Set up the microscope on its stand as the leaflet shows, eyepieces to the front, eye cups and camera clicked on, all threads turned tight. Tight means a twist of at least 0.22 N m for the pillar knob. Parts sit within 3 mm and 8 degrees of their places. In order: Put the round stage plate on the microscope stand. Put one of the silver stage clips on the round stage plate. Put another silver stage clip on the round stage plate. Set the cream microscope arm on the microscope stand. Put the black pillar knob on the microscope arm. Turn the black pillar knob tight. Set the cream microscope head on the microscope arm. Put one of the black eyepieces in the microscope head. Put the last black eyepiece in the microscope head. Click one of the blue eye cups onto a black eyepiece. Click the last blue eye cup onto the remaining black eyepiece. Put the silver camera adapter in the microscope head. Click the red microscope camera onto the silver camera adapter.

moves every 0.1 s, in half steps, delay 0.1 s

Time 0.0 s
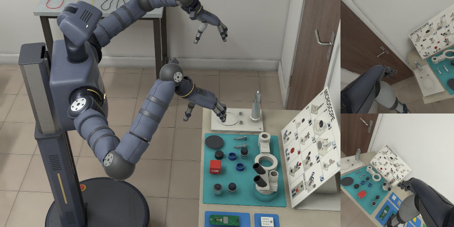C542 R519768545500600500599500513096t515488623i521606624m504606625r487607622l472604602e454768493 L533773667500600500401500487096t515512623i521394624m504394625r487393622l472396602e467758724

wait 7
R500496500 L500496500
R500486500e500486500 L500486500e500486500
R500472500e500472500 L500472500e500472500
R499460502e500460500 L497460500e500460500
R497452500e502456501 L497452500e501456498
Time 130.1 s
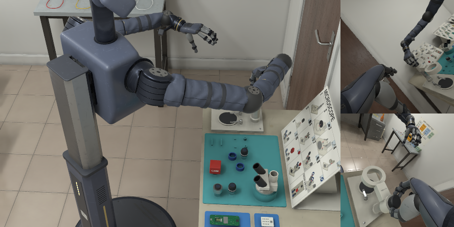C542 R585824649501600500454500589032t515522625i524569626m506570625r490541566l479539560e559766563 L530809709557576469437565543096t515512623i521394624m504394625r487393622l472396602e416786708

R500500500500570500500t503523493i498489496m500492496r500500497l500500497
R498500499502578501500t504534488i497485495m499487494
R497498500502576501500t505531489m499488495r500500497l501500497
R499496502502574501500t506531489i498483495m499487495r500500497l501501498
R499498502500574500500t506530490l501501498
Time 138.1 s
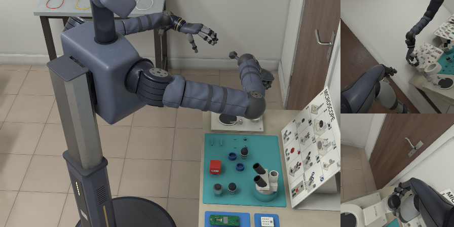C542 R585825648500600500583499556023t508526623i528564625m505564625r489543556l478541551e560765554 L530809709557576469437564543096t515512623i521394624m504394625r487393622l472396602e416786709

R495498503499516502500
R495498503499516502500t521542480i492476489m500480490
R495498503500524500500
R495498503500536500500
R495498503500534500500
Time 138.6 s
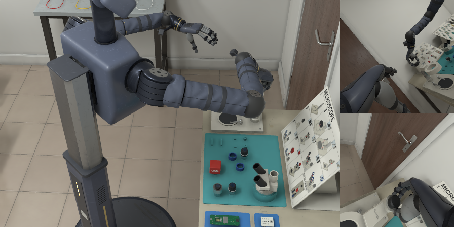C542 R585825649501600500592499540023t506526623i527564625m506564625r489543556l478541551e559766558 L530809709557576469437564543096t515512623i521394624m504394625r487393622l472396602e416786709

R499498502500500500500
hold
hold
hold
Rt522543479i493474488
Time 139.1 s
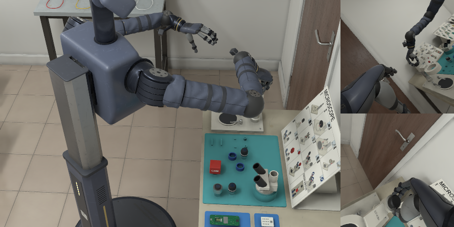C542 R585825649501600500591499541024t508525624i527564625m506564625r489543556l478541550e559766558 L530809709557576469437564543096t515512623i521394624m504394625r487393622l472396602e416786709

Rt521542481i493475489m499480490
Rt512521495i496488496m499490496
R496498502t499500500i502499500m500501500
Rt499499500i503501500m499502501
R496500502t500498499i502502499m500504500
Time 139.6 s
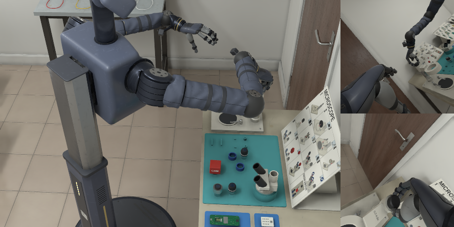C542 R586825648501600500592499540029t507522624i526566626m507566625r489543556l478541550e559766558 L530809709557576469437564543096t515512623i521394624m504394625r487393622l472396602e416786709

Rt501497500i502503500m500504500
Rt503494500i501507500m500508500r500499502l500499502
Rt505497501i499506500r500499504l500499503
Rt505500501i497504500m500503500r501497505l501498506
Rt504502500i497501500r500499506l501500504
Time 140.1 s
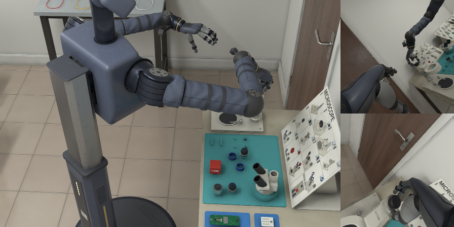C542 R585825649501600500592499540041t512518624i526573625m506574626r490541560l478540554e559766558 L530809709557576469437565543096t515512623i521394624m504394625r487393622l472396602e416786709

Rt503502500r500500504l501500502
Rr500501503l500500502
Rt501501500r500500502
Rr500500502l500500502
hold
Rr500500501l501500501
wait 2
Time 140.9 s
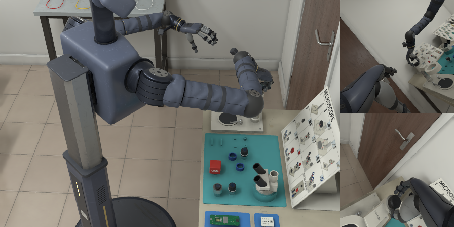C542 R585825649501600500592499540038t515520624i524574625m507573626r490541566l479540559e559766558 L530809709557576469437565543096t515512623i521394624m504394625r487393622l472396602e416786709

R498498499l500499501
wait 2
R500496500t500499500i500501500m500501500
R500482500t500491500i500509500m500510500
R501466496t500482500i500517500m500518500
R499462476500494500500t500476500i500523500m500524500
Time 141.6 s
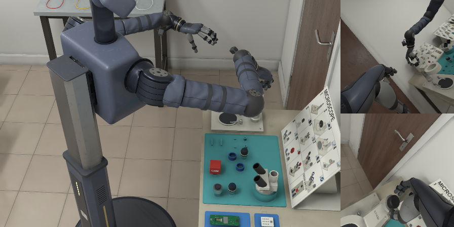C542 R585822648501600500592499540049t515515624i524579625m507579626r490541566l479539560e559766557 L530809709557576469437565543096t515512623i521394624m504394625r487393622l472396602e416786709

R496466451498486499500t500476499i500520500m500523500
R494478424498480499500
R494488408498476499500i500507498m500507499
R493498400498472499500e485474386
R492502397498470499500i500503499e477468385
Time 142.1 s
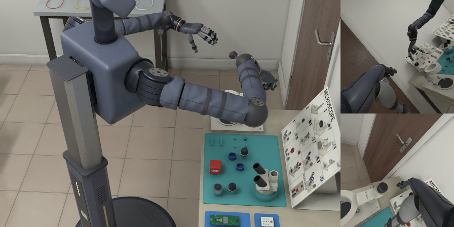C542 R584816631502600499584498554096t515488623i524603625m507606625r490541566l479539560e559761540 L530809709557576469437565543096t515512623i521394624m504394625r487393622l472396602e416786709

R491506396498468499500e467468387
R491508396498468499500e457470390
R491510396497466498500e451466395
R491512396497466498500e447464407
R492514397498466499500
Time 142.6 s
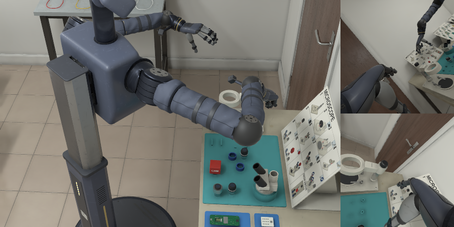C542 R581818601505600498562498578096t515488623i524606624m507606625r490541566l479539560e547751506 L530809709557576469437565543096t515512623i521394624m504394625r487393622l472396602e416786709

R492514397498466499500
R492518397497466498500
R492520397497466498500
R494520401498468499500
R496520405498470499500
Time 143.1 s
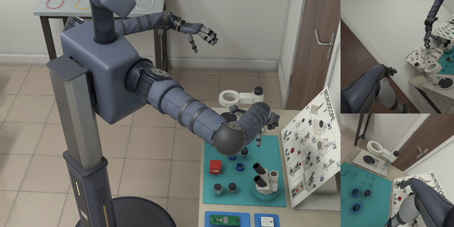C542 R579823574508600499536498593096t515488623i524606624m507606625r490541566l479539560e531741490 L530809709557576469437565543096t515512623i521394624m504394625r487393622l472396602e416786708

R495524407497470498500e461484472
R495526407497472498500e461494472
R495528417498474499500
R496530428500478500500
R498536448498484499500
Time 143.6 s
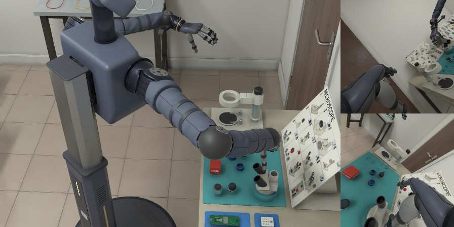C542 R577830551510600499513499599096t515488623i524606624m507606625r490541566l479539560e523739484 L529809709557576469437565543096t515512623i521394624m504394625r487393622l472396602e416786708

R502534468498490499500
R500524487
R499510494500498500500
hold
hold
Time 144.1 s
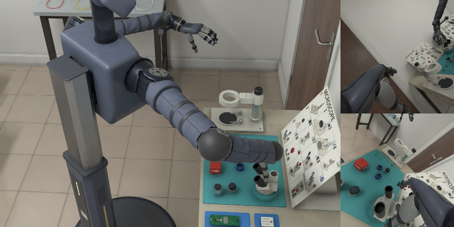C542 R577835546510599499508500600096t515488623i524606624m507606625r490541566l479539560e523740484 L530809709557576469437565543096t515512623i521394624m504394625r487393622l472396602e416786708

hold
hold
hold
R500520503
R502542504498498499500
R505554504
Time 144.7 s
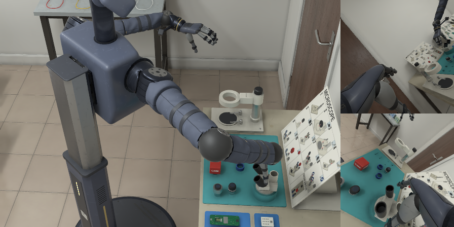C542 R577839547511599499508500600096t515488623i524606624m507606625r490541566l479539560e525741485 L529809709557576469437565543096t515512623i521394624m504394625r487393622l472396602e416786708

R507552501500500500500
R506544499
R503532500
R500518500
hold
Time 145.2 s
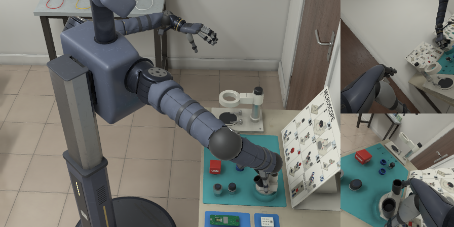C542 R579849547510599499508500600096t515488623i524606624m507606625r490541566l479539560e531744489 L530809709557576469437564543096t515512623i521394624m504394625r487393622l472396602e416786708

hold
hold
Ri500499500
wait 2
R497500498
hold
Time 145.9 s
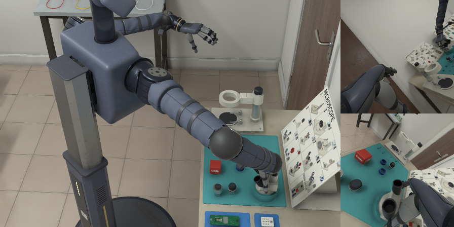C542 R579849547511599499508500600096t515488623i523604625m507606625r490541566l479539560e531744490 L530809709557576469437565542096t515512623i521394624m504394625r487393622l472396602e416786708

Ri501503499
hold
Rt500504501i501501500m500495500
R500500500t500505501
Rt500505501i500499500m500494500
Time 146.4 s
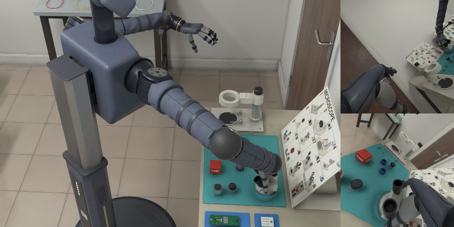C542 R578849546510599499508500600096t515490624i524605625m507604625r490541566l479539560e531744489 L530809709557576469437565543096t515512623i521394624m504394625r487393622l472396602e416786708

Rt500502501i500501500m500495500
Rm500495500
Rt500510502i500494502
Rt501529503i499484504m500489501r500500498l500501498
Rt502546500i499477504m499480500r500500497l501500497
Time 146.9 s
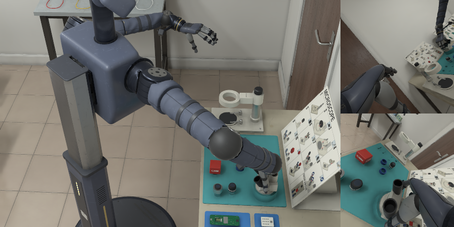C542 R578849546511599499508500600092t515493624i524602626m507599625r490541565l478539559e531744489 L530809709557576469437565543096t515512623i521394624m504394625r487393622l472396602e416786708

Rt502551497i499476503m499477498l501501497
Ri499479503m499476498r500500497l501501497
Rr500500497
Rl500500498
Rr500500497l500500498
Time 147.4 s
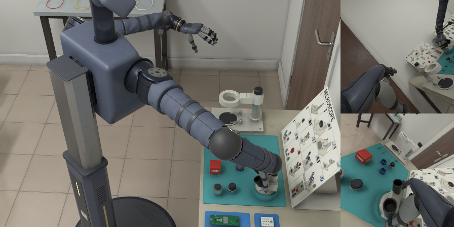C542 R578849546510599499508500600089t515495625i522600626m507598625r490541561l479540555e531744489 L530809709557576469437565543096t515512623i521394624m504394625r487393622l472396602e416786708

R499498502
R499478504i501479503r500501497l500501498
R499454504
R502432501
R498418503m498475498r500501498l500501499
R492422519
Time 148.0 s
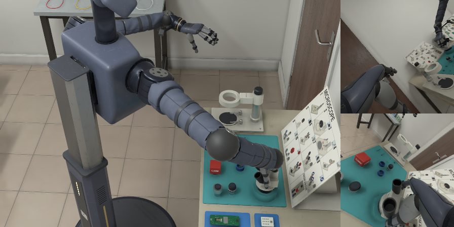C542 R579843547510600499508500600089t515495625i523600626m507599626r490541557l478541552e527742487 L530809709557576469436564543096t515512623i521394624m504394625r487393622l472396602e416786708

R488436541
R482448565
R479452581
R475456590
R474456594
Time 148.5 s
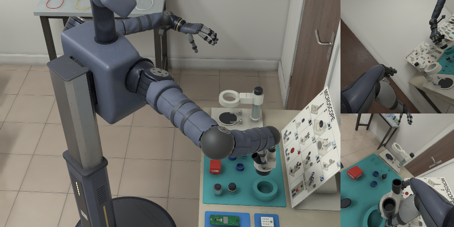C542 R575827561510599499508500600089t515496625i523600626m507599626r490542556l478542551e527739486 L530809709557576469436564543096t515512623i521394624m504394625r487393622l472396602e416786708

R473458596
R471460597
R471464597
R473464598501502498500
R473466598
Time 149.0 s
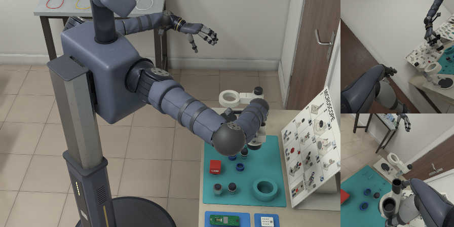C542 R568818587510599499508501600089t515496625i523600626m507599626r490542556l478542551e537744495 L530809709557576469436564543096t515512623i521394624m504394625r487393622l472396602e416786708

R473466598
R471468597
R471470597e552522577
R470472599
R473472598501502498500
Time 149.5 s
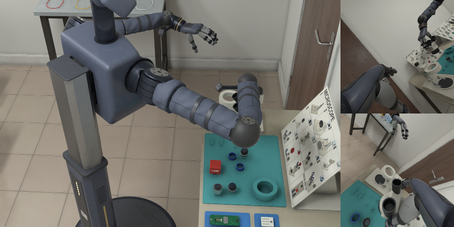C542 R562812613511599499508501600089t515496625i523600626m507599626r490542556l478542551e551751513 L530809709557576469436564543096t515512623i521394624m504394625r487393622l472396602e416786709

R472474600
R470478599
R473482596
R473484591e521508596
R475492580e514506585
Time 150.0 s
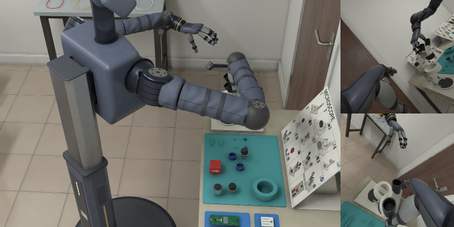C542 R556808639511599499509500600089t515496625i523600626m507599626r490542556l478542551e560756539 L530809709557576469436564543096t515512623i521394624m504394625r487393622l472396602e416786709

R479500565t501548497i501479503m498474498r499501500e508508567
R486512540e502512542
R492520519e499512524
R498516503e498508509
R498500499
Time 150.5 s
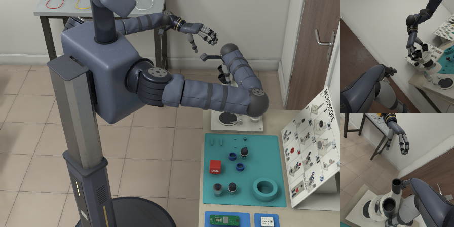C542 R552812652511599499509500600089t515496625i524600626m507599626r490543556l478542551e561759550 L530809710557576469436564543096t515512623i521394624m504394625r487393622l472396602e416786709

hold
hold
hold
hold
hold
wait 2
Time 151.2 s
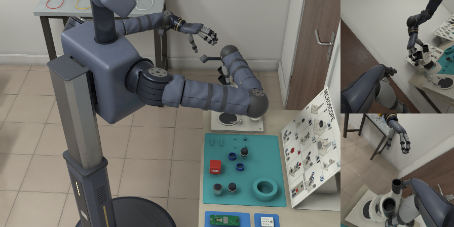C542 R552812652511599499509500600089t515496625i524600626m507599626r490543556l478542551e561759549 L530809709557576469436564543096t515512623i521394624m504394625r487393622l472396602e416786709

R497490498
hold
hold
hold
R498494499500502500500
R500496497500502503500
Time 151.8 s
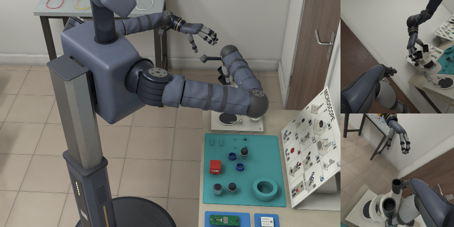C542 R552812652511599499509500600089t515496625i524600626m507599626r490543556l478542551e561759549 L530809709557576469436564543096t515512623i521394624m504394625r487393622l472396602e416786709

R501500496501502506500
R501500496501502506500
R501502496502502504500
R500502497
R500504497
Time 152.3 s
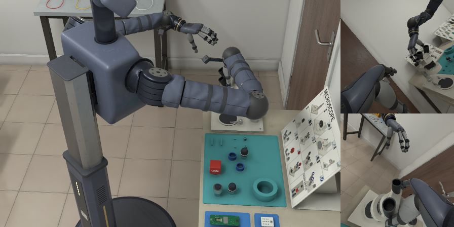C542 R553814651506600500511500599089t514496625i524600626m507599626r490543556l478542551e561760548 L530809709557576469436564543096t515512623i521394624m504394625r487393622l472396602e416786709

R498504499500500500500
R497504500
R497504500
R497504500
R498504499
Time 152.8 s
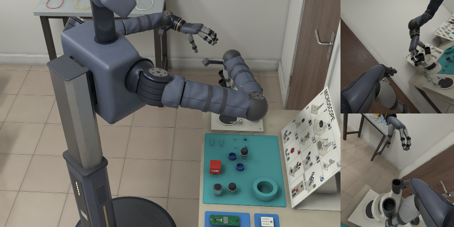C542 R553817651506600499511500599089t514496625i524600626m507599626r490543556l478542551e560761548 L530809709557576469436564543096t515512623i521394624m504394625r487393622l472396602e416786709

R498504499
R498504499
R498504499
R498504499
R498504499
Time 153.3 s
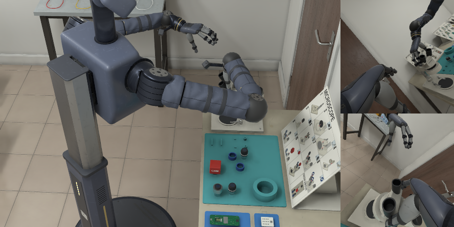C542 R553820651506600500511500599089t514496625i524600626m507599626r490543556l478542551e560763548 L530809709557576469436564543096t515512623i521394624m504394625r487393622l472396602e416786709

R497504500
R497504500
R498502499
R498500499
R498500499
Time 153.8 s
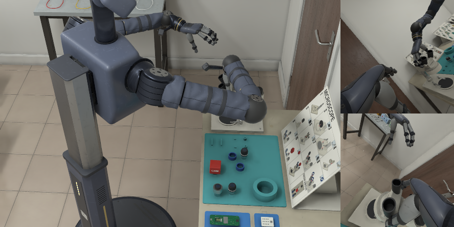C542 R553823651506600500511500599089t514496625i524600626m507599626r490543556l478542551e560764548 L530809709557576469436564543096t515512623i521394624m504394625r487393622l472396602e416786709

R497500498
R497502498t503548497i500480503
R497504500
R497504500
hold
hold
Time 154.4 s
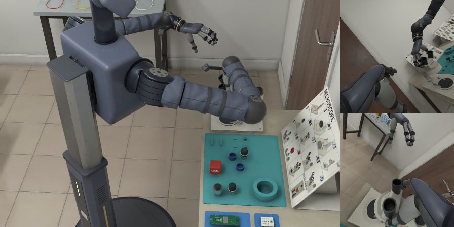C542 R553823651506600500511499599089t514496625i523600626m507599626r490543556l478542551e559765548 L530809709557576469437564543096t515512623i521394624m504394625r487393622l472396602e416786708

R498510499t501521502i501490502m499487500
Rt500501500i500499500m500500501
Rt500499500i500501500m500502500
Rt500499500m500503500
Rt500499500i500501500m500503500
Ri500501500m500503500
Rt501500500
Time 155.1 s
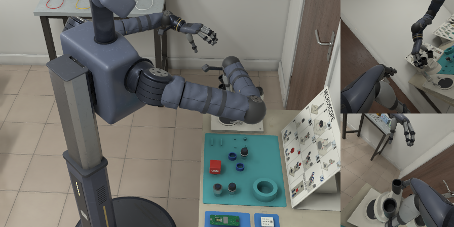C542 R553823651507600501511499599096t514491624i523604625m507604626r490543556l478542551e559765548 L530809709557576469437565543096t515512623i521394624m504394625r487393622l472396602e416786708

hold
Rm500501500
R497506498
R497490498
R500470497
R500448497t500499500i501500500
R500438497t500498500r500499502l500499501e508466496
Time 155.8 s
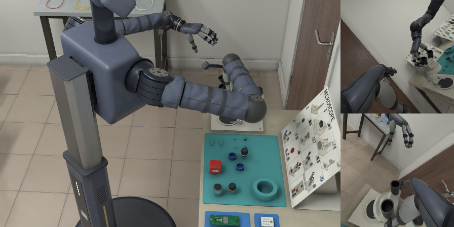C542 R553817651506600500511499599096t515491624i523603625m507605626r490543556l478542551e560763548 L530809709557576469437565543096t515512623i521394624m504394625r487393622l472396602e416786709

R502450484499504502500t500498499i500502499m500501499r500500504l501498505
R505468471499506502500t501498499i500503499r500499504l500499503
R507484475t501499500r501497504l501498503
R503494490500502500500r501498504l501498503
R501500498r500498503
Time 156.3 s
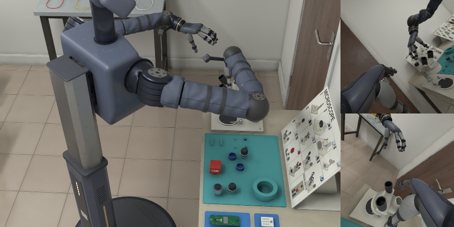C542 R554809646506600500515499599096t515488623i524605624m507606625r490540562l479539556e561758543 L530809709557576469437564543096t515512623i521394624m504394625r487393622l472396602e416786709

Rr500500502
Rr500500502l500500501
hold
Rl500501501
R500502500r500501501
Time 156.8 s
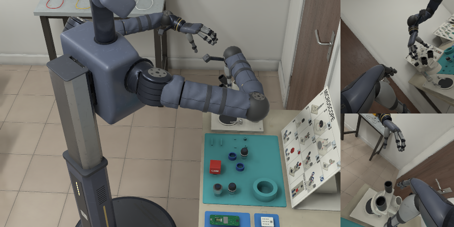C542 R554810646506600499515500599096t515488623i524606624m507606625r490540565l479538558e561758543 L530809709557576469437565543096t515512623i521394624m504394625r487393622l472396602e416786709

R502502501l500501501
hold
hold
hold
R506500469502506501500t500507501i500492501m499492500
R514504440502512501500t500512501i500488501m499488500
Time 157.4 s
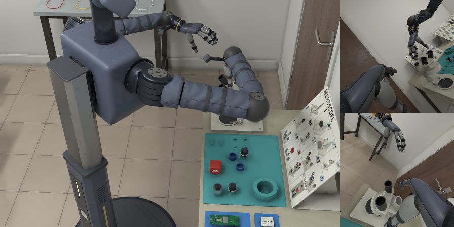C542 R554810647506600499515500599096t515488623i524606624m507606625r490540566l479539559e561758544 L530809709557576469437565543096t515512623i521394624m504394625r487393622l472396602e416786709

R517514417502518501500t500512501i500489500m500488500
R521522407500522503500t500512500i500494498m500488500
R522534405500526503500t500512500i500492499m500488500
R522542408500526503500t500512500i500488500m500488500
R520552414500528503500t500512500i500487500m500489500
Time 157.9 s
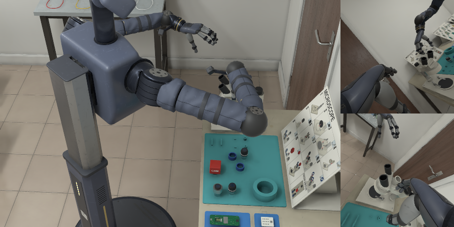C542 R559815626504600500532499595067t515506624i523590625m506587625r490541566l479539559e555757523 L530809709557576469437565543096t515512623i521394624m504394625r487393622l472396602e416786709

R520558417500528503500t500504500i500498500m500498500
R518564420500528503500t501517497i500493499m500492498r500500498l500500498
R518568425500528503500t500502500i500496500m500497500r499500500l501500500
R515574433500528503500t501512498i500491499m500492499r500500499l500500499
R513578442500526503500t499494501i500500501m500501501r500500501l500500501
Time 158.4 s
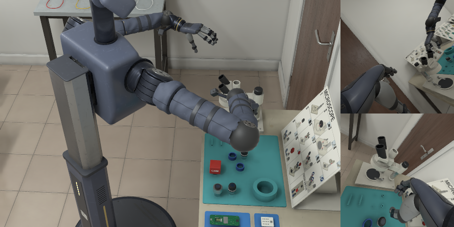C542 R563830604502600500555499584037t516523623i523576625m506575624r490540565l479539558e547756507 L530809709557576469437565543096t515512623i521394624m504394625r487393622l472396602e416786709

R511574457502520501500
R508568471500516500500t499493501
R502558484500512500500e504518511
R501546493500508500500
R500526500
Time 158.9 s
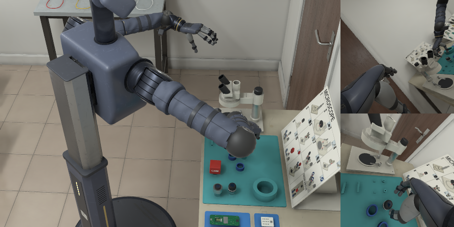C542 R566850593500600500569500572042t515518624i523576626m506576625r490540566l478539559e545760507 L530809709557576469437564543096t515512623i521394624m504394625r487393622l472396602e416786709

hold
hold
R500498500
hold
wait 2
R501512498
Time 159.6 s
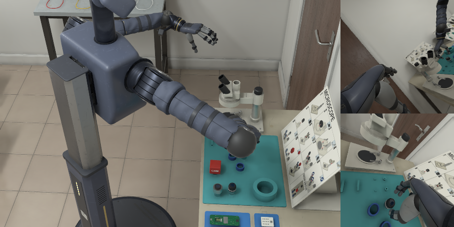C542 R566852593500600500570500572042t515518624i523576626m506576625r490540566l478539559e545761507 L530809709557576469437565543096t515512623i521394624m504394625r487393622l472396602e416786709

R501526498499502502500
R500534500
R500532500
R500526500
R500518500
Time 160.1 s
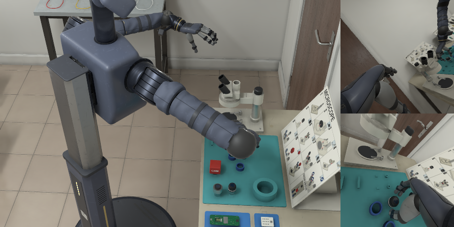C542 R566859593499600500570501571042t515518624i523576626m506576625r490540566l478539559e546764509 L530809709557576469437565543096t515512623i521394624m504394625r487393622l472396602e416786709

R500510500
hold
R500500500
hold
Rt500505500i500495499m500496500
Rt500506500i500494500m500495500
Rt500506500i500494500m500495500
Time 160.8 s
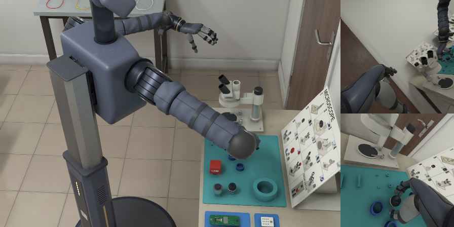C542 R566861593499600500570501571041t515519624i523575626m506575625r490540566l478539559e546766510 L530809709557576469437565543096t515512623i521394624m504394625r487393622l472396602e416786709

Rt500504500i500495500m500495500
Rt500504500i500494500m500495500
Rt500504500i500494500m500495500
Rt500504500i500499500m500495500
Rt500499500m500495500
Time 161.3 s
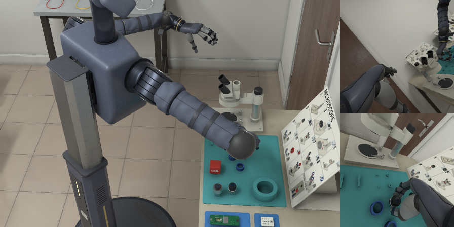C542 R566861593499600500570501571025t515526625i524566626m506566625r490540566l478539559e546766510 L530809709557576469437565543096t515512623i521394624m504394625r487393622l472396602e416786709

Rt500505499i500495499m500498499
Rt501513497i499491498m500496498r500500498l500500498
Rt501515496r500500497l501500497
Rt502516496m500495498
Rt502516496i499492498m500494498r500500497l501501498
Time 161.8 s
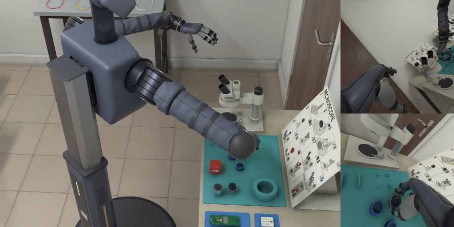C542 R566861593499600500570501571023t514527624i524565626m506565625r490540564l479539557e546766510 L530809709557576469437565543096t515512623i521394624m504394625r487393622l472396602e416786709

Ri499491497m500493497r500500497l501500498
Rt502517495l500500498
R497496500m499493497r500500497l500500498
R489480507500500497500t503518495i498491497l500500498
R478462518499500494500i498490497r500501497l500501498
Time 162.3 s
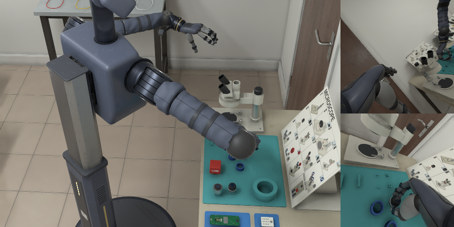C542 R566861593499600500570501571022t514527624i524564625m507565625r490540560l479540554e546766510 L530809709557576469437565543096t515512623i521394624m504394625r487393622l472396602e416786709

R458448533500500490500t503518495l500501498
R441442548500500487500m500492497
R434438557500500484500t503520494i498489497r499501499l500501499e512522533
R436438561498500483500t503522493i498488496m500491496r499501499l500501499e518528548
R437438563496500482500
